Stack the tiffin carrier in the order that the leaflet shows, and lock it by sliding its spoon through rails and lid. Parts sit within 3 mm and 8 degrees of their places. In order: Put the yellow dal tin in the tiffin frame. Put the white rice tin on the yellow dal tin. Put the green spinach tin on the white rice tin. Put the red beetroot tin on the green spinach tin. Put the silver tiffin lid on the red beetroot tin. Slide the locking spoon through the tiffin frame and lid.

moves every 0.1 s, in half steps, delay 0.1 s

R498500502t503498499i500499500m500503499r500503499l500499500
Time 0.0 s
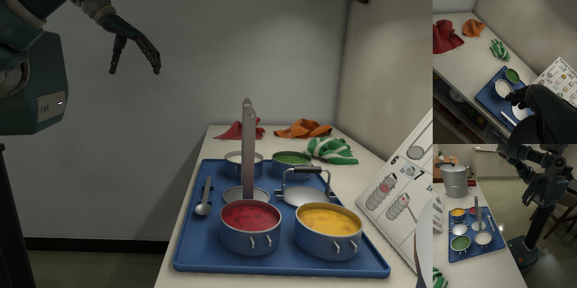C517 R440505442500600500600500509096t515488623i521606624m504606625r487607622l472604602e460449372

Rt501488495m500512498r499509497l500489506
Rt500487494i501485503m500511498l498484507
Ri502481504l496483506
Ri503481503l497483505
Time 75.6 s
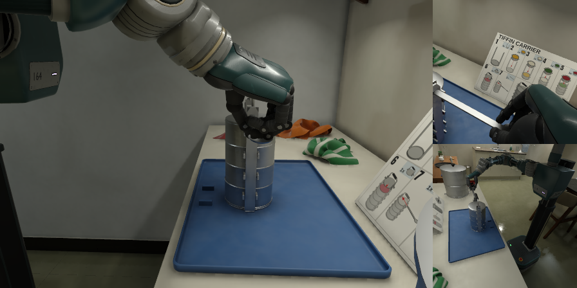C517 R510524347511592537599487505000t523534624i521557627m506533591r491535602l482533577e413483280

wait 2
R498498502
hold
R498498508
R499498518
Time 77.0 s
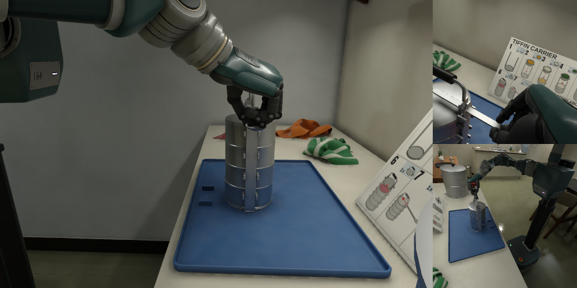C517 R511524366510592538599487505000t523534624i521557627m506533591r491535602l482533577e427483285

R499498524
hold
hold
hold
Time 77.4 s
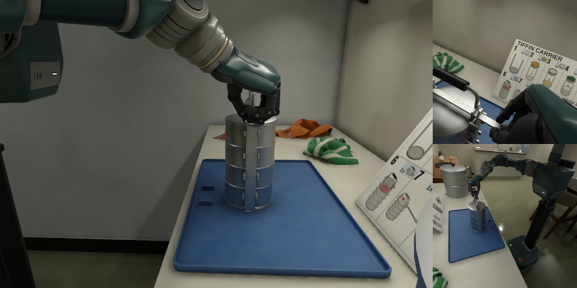C517 R511524370510592538599487505000t523534624i521557627m506533591r491535602l482533577e429483286

hold
R498500506
R499500510
R499498514
R499498516
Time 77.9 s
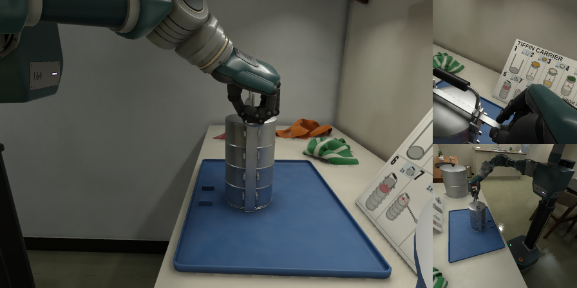C517 R511525371510592538599487505000t523534624i521557627m506533591r491535602l482533577e429483286

R499498518
R499498520
R499498520
R499498520
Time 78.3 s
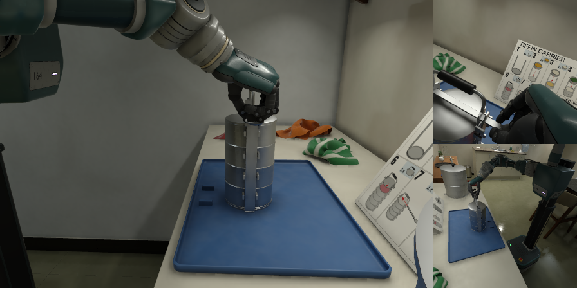C517 R511524374510592538599487505000t523534624i521557627m506533591r491535602l482533577e432484288

R497498514
hold
hold
hold
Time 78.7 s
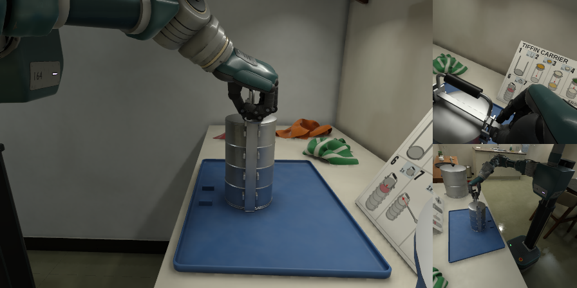C517 R512524376510592538599487505000t523534624i521557627m506533591r491535602l482533577e434484289

R498500502
Rt502486500i500505501
Rt504485500i499505501
Rt504484500i498505501
Rt499490499i499505500
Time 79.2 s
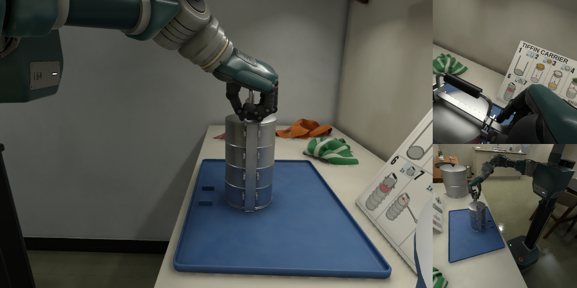C517 R512524376510592538599487505007t525525624i521561628m506533591r491535602l482533577e434484289

Rt496497500i500505500
Rt496501500i501505500
Rt497502501i501505500
Ri501505500
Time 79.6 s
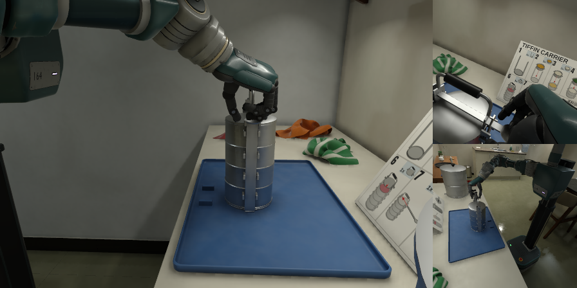C517 R512524376510592538599487505018t523517624i520567628m506533591r491535602l482533577e434484289

Rt499501500i501505500
Ri500505500
Ri500505499
Ri500505499
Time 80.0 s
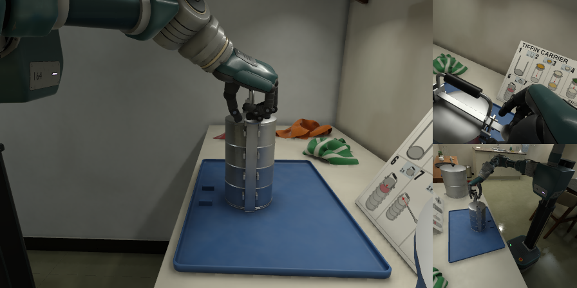C517 R512524376510592538599487505020t522519625i521573628m506533591r491535602l482533577e434484289

Ri500503499
R498496500i500499499
R496486494i500497499
R493474482i500497499
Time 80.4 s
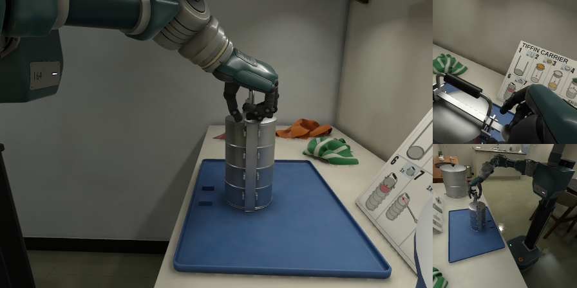C517 R512524376510592538599487505021t522519624i521576627m506533591r491535602l482533577e434484289

R480476461i500497499
R467486442
R458496432
R460502436
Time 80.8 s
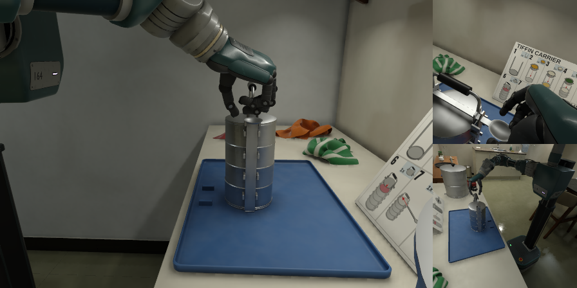C517 R509521369510592538599487505019t522519624i521572625m506533591r491535602l482533577e426482285

R474516461
R487528487
R496524508
R499510514
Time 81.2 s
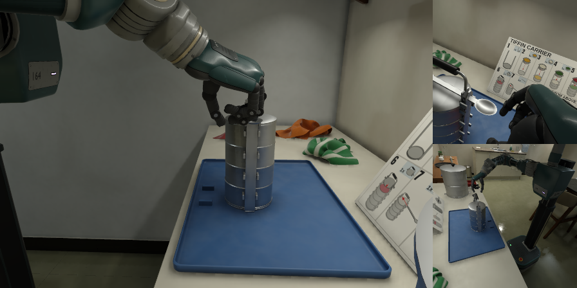C517 R503524360510592538599487505019t522519624i521572625m506533591r491535602l482533577e416483281

R499500518
R499498516
hold
hold
